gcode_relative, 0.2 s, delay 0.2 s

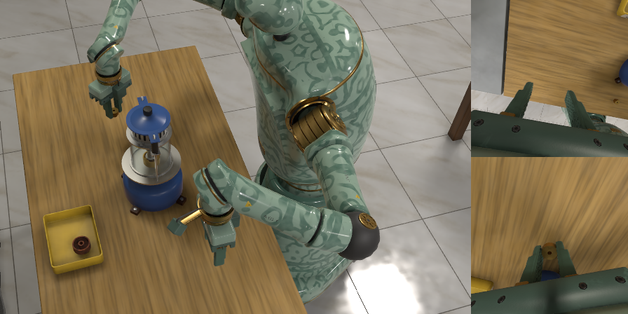R 551 -153 118, 0 0 -100, -82 -57 0, 23. L 427 442 270, 0 -1 -100, 2 -100 1, 55. Base. Camera 636 1118 1361, -22 -62 -75, -96 28 5

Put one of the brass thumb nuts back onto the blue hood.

T1 G91 G1 X-2.8 Y5.9 Z30.6 A0.1 B-0.2 C8.1 S0.9
